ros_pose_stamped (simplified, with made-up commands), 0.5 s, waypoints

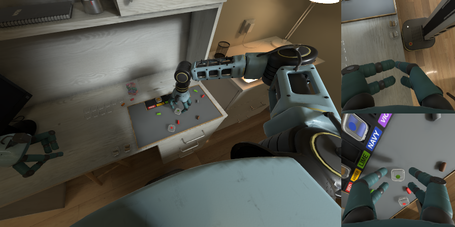R 448 -211 51, -2 3 -100, -78 -62 0, 43, tips 19 -30 131, 19 30 131, -19 30 131, -19 -30 131. L 347 295 163, -7 -42 -91, -99 17 0, 0, tips 1 -1 132, 19 -13 105, -19 -13 106, -19 12 105. Base. Head -22 57. Camera 118 -25 563, 50 -20 -84, -37 -93 0
right_pose: {position: {x: 0.4478, y: -0.2111, z: 0.0505}, orientation: {x: -0.900, y: 0.435, z: 0.017, w: 0.007}}
right_gripper: {position: 0.0431}
right_thumb: {thumb_x: 0.0186, thumb_y: -0.0298, thumb_z: 0.1312}
right_index: {index_x: 0.0186, index_y: 0.0295, index_z: 0.1308}
right_middle: {middle_x: -0.0186, middle_y: 0.0300, middle_z: 0.1306}
right_ring: {ring_x: -0.0186, ring_y: -0.0299, ring_z: 0.1312}
left_pose: {position: {x: 0.3470, y: 0.2950, z: 0.1633}, orientation: {x: 0.630, y: -0.746, z: 0.138, w: 0.167}}
left_gripper: {position: 0.0000}
left_thumb: {thumb_x: 0.0009, thumb_y: -0.0008, thumb_z: 0.1324}
left_index: {index_x: 0.0186, index_y: -0.0127, index_z: 0.1053}
left_middle: {middle_x: -0.0186, middle_y: -0.0125, middle_z: 0.1058}
left_ring: {ring_x: -0.0186, ring_y: 0.0124, ring_z: 0.1055}
base: {forward: 0.0000, left: 0.0000, turn_left: 0.000}
head: {pan: -0.383, tilt: 0.996}

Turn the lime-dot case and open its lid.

right_pose: {position: {x: 0.4484, y: -0.2117, z: 0.0280}, orientation: {x: -0.899, y: 0.437, z: 0.017, w: 0.007}}
right_gripper: {position: 0.0434}
right_thumb: {thumb_x: 0.0186, thumb_y: -0.0300, thumb_z: 0.1313}
right_index: {index_x: 0.0186, index_y: 0.0285, index_z: 0.1308}
right_middle: {middle_x: -0.0186, middle_y: 0.0295, middle_z: 0.1306}
right_ring: {ring_x: -0.0186, ring_y: -0.0294, ring_z: 0.1313}
left_pose: {position: {x: 0.3470, y: 0.2950, z: 0.1633}, orientation: {x: 0.629, y: -0.747, z: 0.142, w: 0.164}}
left_thumb: {thumb_x: 0.0009, thumb_y: -0.0006, thumb_z: 0.1319}
left_index: {index_x: 0.0186, index_y: -0.0129, index_z: 0.1057}
left_middle: {middle_x: -0.0186, middle_y: -0.0128, middle_z: 0.1060}
left_ring: {ring_x: -0.0186, ring_y: 0.0127, ring_z: 0.1063}
base: {forward: 0.0001, left: 0.0000, turn_left: 0.000}
